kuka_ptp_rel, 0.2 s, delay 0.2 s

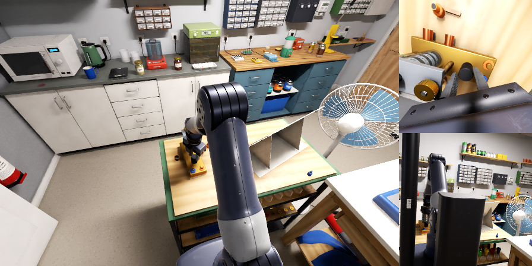R joints -2 46 84 0 44 -122, 560 19 91, 9 1 -100, -82 -56 -8, 38. Torso joints 578. Base. Camera 22 133 759, 71 -19 -68, -25 -97 0

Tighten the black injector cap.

GRIP(0.0)
